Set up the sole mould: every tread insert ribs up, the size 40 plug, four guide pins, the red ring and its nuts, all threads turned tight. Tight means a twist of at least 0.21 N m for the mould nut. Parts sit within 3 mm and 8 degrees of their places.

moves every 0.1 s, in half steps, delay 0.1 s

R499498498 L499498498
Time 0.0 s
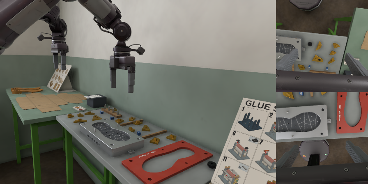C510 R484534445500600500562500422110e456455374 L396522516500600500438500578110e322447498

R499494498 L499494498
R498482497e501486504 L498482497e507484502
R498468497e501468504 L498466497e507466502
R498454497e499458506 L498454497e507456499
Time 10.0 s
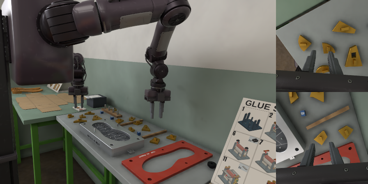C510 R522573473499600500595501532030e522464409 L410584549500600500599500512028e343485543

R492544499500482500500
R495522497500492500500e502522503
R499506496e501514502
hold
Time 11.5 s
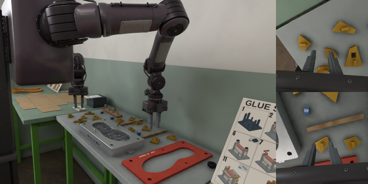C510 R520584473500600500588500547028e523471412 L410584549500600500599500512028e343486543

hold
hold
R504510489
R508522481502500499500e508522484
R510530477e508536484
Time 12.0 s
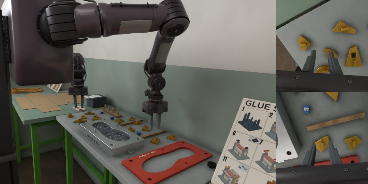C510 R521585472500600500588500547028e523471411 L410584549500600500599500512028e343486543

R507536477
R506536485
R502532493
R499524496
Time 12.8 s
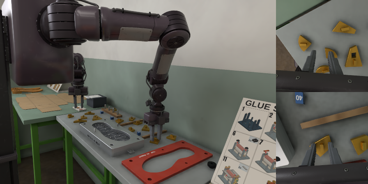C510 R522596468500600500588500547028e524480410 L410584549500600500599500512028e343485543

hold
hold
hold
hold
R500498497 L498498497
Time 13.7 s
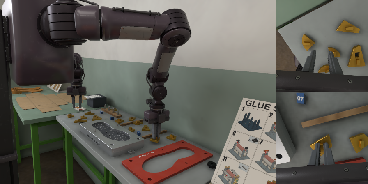C510 R522593468500600500588500548007e524479409 L406584548500600500599500513028e341483542

R452460510500476500500 L448498473
R431462516500466500500 L466498483500498500500
R411466522500454500500e485472540 L487498493
R397470528501446502500e480474552
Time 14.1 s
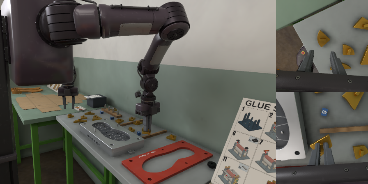C510 R510585471500600500575500566007e523474411 L397583543500600500599500516038e335474537

R391476527500442500500e476480557 L500500497
R389480527500442500500e470488565
R390486526500444500500e462494571
R389492527501442502500e456496573
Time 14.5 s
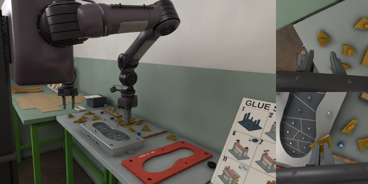C510 R486580478500600500540500592007e518469423 L397584543500600499599500516038e335474537

R390498526501442502500e449500574
R393502526500444500500e443502573
R406506523500452500500e444506565
R422506518501460502500
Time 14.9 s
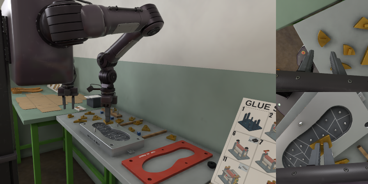C510 R462580485500600500497500600007e507469440 L397584543500600499599500516038e335474537

R445506511501472502500
R468504505501484502500
R487502500
R496500498500498500500
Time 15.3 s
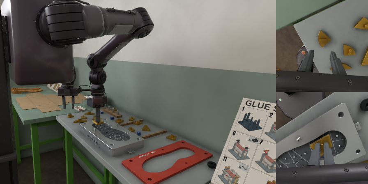C510 R451582488499600500479500598007e499470448 L397584543500600499599500516038e335474537

R500498497
hold
hold
hold
R502504499 L496508508
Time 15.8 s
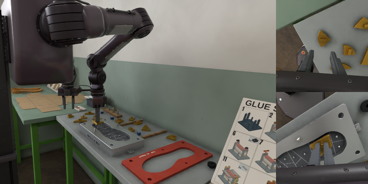C510 R451582488499600500478500598007e498470448 L397584543500600499599500516038e335474537

R503512500502500499500 L496520518
R501518502 L496530521502500499500
R501520502 L498534520
R500520497 L499534511
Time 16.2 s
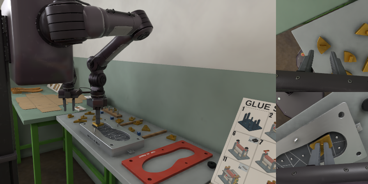C510 R452585488500600500478500598007e498472449 L396589547500600500599500516038e336476538

R500518497 L497530502
R500514497 L499522498
R499508496499500498510 L500512497500500500462
L500506497
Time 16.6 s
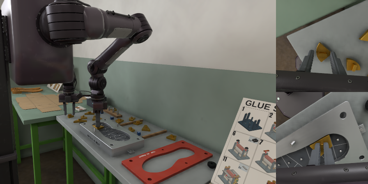C510 R451589488500600500478500598007e497475449 L396595549500600500599500516038e337479540

R502502499
R502500499
hold
hold
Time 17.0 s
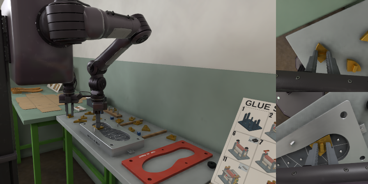C510 R452590488500600500478500598017e497475450 L396596549500600500599500516019e338480540

L500496497
R500492497 L500490497
R500484497 L500484497
R511478501503510500500 L508478491502510499500
R525474506503522500500 L521476481502522499500
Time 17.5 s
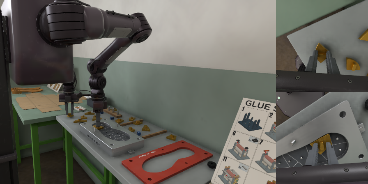C510 R452588489500600500479500598017e497474450 L396594548500600500599500515019e337479540

R548476516503538500500e522490480 L540474466501540502500
R571482525504558502511e529494472 L558474451501560502500
R593486534505576503500 L574476439500580500500
R608488540505588503500 L587476429500592500500e559564530
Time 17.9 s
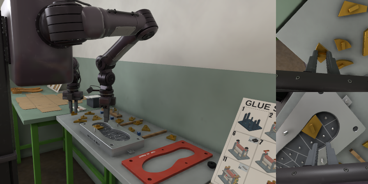C510 R465583493500600503516497599017e503472444 L406589540500600500597500478019e340483541

R612492542507592505500 L591478425500598500500
R612496542507592505500 L590484424500598500500e596570528
R612498542507592505500 L589486422500596500500e613548530
R609498541506590508500 L589486425500598500500e633516530
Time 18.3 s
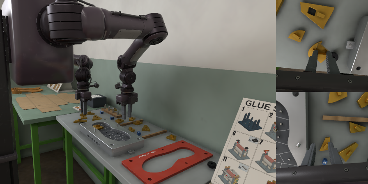C510 R490582503500600507576496564028e510476436 L427585524501600499556499417019e356498547

R597500536506580508500 L589486425500598500500e645486526
R581502528505566506500 L587488426500594500500e651464513
R553500519504546505500 L576490435500584500500e635456500
R530500509501528502500 L562492446500570500500e611452492
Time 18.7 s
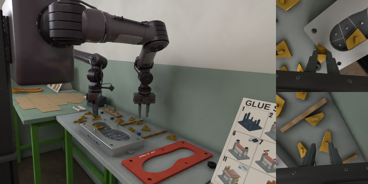C510 R510582511499599511599500513028e512483435 L446583508500600500485499401019e388497553

R512498503502512499500 L543494461499548498500e577462488
L525494477499528498500e545472490
L509496488499512498500e521484494
L502498496e508496497
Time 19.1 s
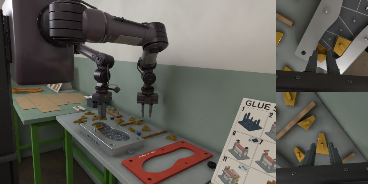C510 R513582512500599512600500504028e511484435 L455582501500600499454499411019e406488550

Le502502499
hold
R499500496
R499510488 L499504496502500499500e508498497
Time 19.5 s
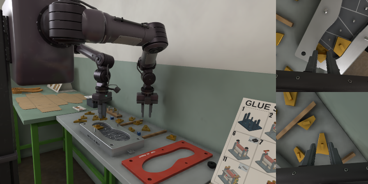C510 R513583512500599512600500504028e511484435 L455582501500600499454499411019e406488550

R499520480 L499512496e512494496
R500530477501502502500 L499518496e513496494
R499538480 L501522494e513500494
R500538484 L500522497
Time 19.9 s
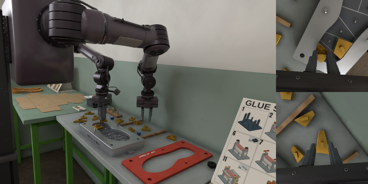C510 R513588509499599512600500504028e513486433 L455585501500600500454500411019e408487550

R499532493 L499518498
R499522496 L499514498
R498516497500500500472 L500512500503498500510
R502508499 L503508498500500500509
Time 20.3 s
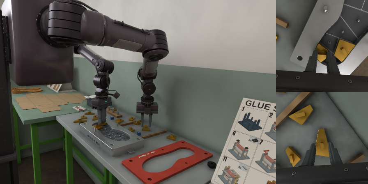C510 R513595508499599512600500504028e512491433 L454589501500600500454500411019e409488549

hold
hold
hold
hold
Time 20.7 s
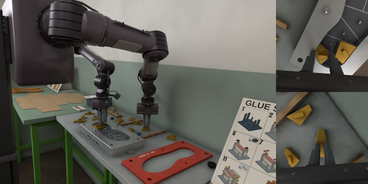C510 R513596508499599512600500504007e512491433 L455590501500600500454500411028e409489549

L498498497
R498492497 L498490497
R498484497500498500500 L497480500
R493476495500492500500 L502476509502498499500
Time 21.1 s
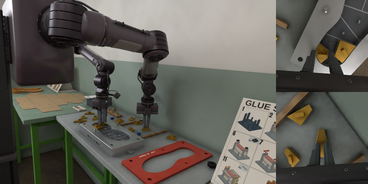C510 R513595508499599512600500504007e512491433 L455588501500600500454500411028e409488549

R484472492499482498500 L509476521
R470468485498466497500 L519480544500496500500
R455468479498450497500 L528484567500494500500
R443468473495434497500e499460508 L535490590500494500500
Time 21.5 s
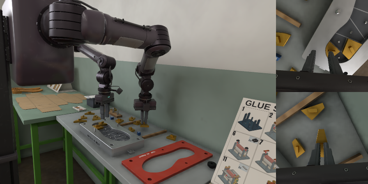C510 R508589506499599510597499524007e513487432 L458584509500600500456500410028e406485550

R435468470495422497500e495454509 L541494600500492500500
R432468469496418498500e495454509 L538496593500492500500
R433470466494418499500 L531498575500494500500
R433472466496416501500 L522500551
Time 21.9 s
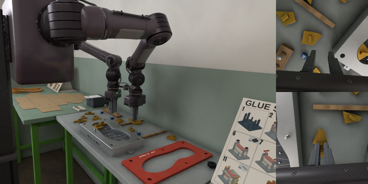C510 R494582500496600505567499574007e513477433 L467583530500600500461500408028e403482552

R431480465496416501500 L511502530502498499500
R431484468497418502500 L506498513502498499500
R431490468498418504500e478472520
R431494468499418506500e473476524
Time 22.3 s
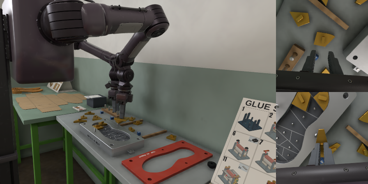C510 R479579493493600499509502600007e510470436 L469583536500600500463500407028e404482551

R434500468499420506500e475480523
R442506472501428507500e476490524
R453510476501442507500e479498522
R468510482501460504500e484500515
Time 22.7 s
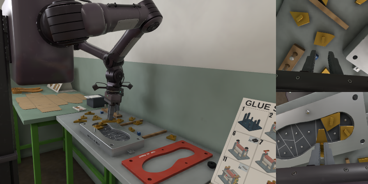C510 R465580487491599494453501588007e505465441 L469583536500600500463500407028e404482551

R483508488500476503500
R491502495
R496498498500498500500
hold
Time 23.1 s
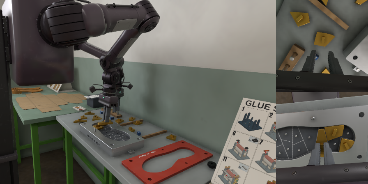C510 R462581485490599492440501580007e502465443 L469583536500600500463500407028e404483551

R499498496
R499500496 L501500494
R500506497 L508508491
R500512497501500502500 L517520489501502502500
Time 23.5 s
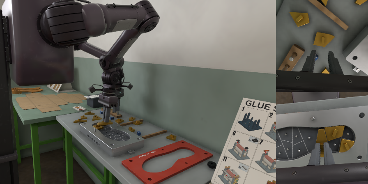C510 R462582485491599492439501580007e502465443 L469584535500600500463500407028e404483551

R499518496 L520530489
R500522497 L519536488500502500500
R500522497 L511534491500502500500
R498518497 L503530495
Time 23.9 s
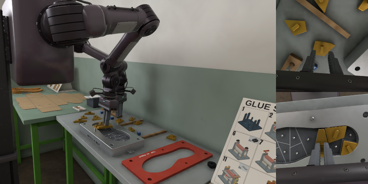C510 R462587485490599492439500580007e502468444 L474591534500600500461500408028e410486549

R499514498 L500522497
R500510497502500499510 L500516497500500500472
R500504497
R500502497 L500500497
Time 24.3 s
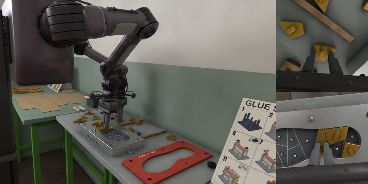C510 R461589485490599493439500580007e502470445 L474596534499600500461500408028e412489548

R500502497500500500500
hold
hold
hold
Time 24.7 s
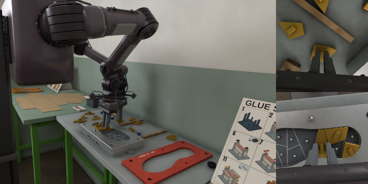C510 R461589485490599493439500580017e502471445 L474596533499600500461500408007e412489548

hold
R500500497
R500492497
R502482496
R512476496503500498500
R525476493505500496500
R547478488507500492500 L499490496
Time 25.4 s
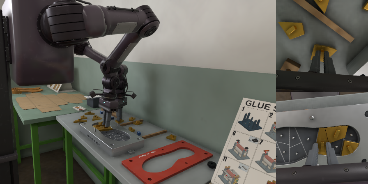C510 R463586485491599493439500580017e503468443 L474596534499600500461500408007e412489548

R573480486510500487520e519466470 L499480496
R593484482514498482500 L500470487500492500500
R609490480517498479500e538480445 L502464473500482500500
R614494479517500479500e557514424 L503462449500468500500
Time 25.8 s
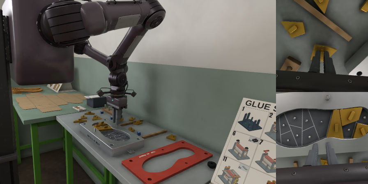C510 R478582483500600501439500579023e508461436 L474593533499600500463500407007e411488548

R615496478517500479500e565544411 L504462428500452500500
R618500478518498478500e558552406 L505462407500434500500
R615502478517498476500e545546408 L506464391500424500500e544494481
R614502479515500478500e533544410 L505470387500420500500e557480473
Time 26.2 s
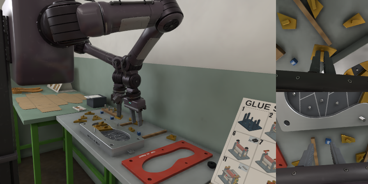C510 R504582479516598514438499578037e520467417 L475584518500600500499500400007e414488547

R610502482517500479500e524538417 L503474388500420500500e565478464
R599504483515500480500e516532426 L503484388500418500500e569478458
R580504485512500483500e507524441 L503492391500420500500e571484451
R554502491509500488500e505520461 L504500405498430501500e560502453
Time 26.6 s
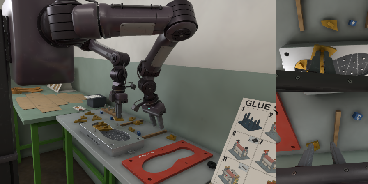C510 R528583474531592525438500578037e526475398 L477579493500600500557500418007e427483540

R532502495507500492500e501516476 L502506422498442501500e546516456
R512500499e500508490 L499510447499460498500e531506468
L496512470499476498500e521494478
L497506487500488500500
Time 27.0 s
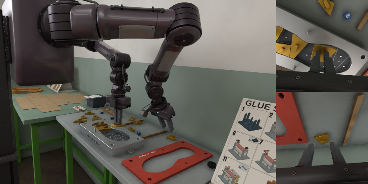C510 R537584472536588529438500578037e526478391 L477581475500600500586500449007e437484530

L498500497500496500500
hold
hold
hold
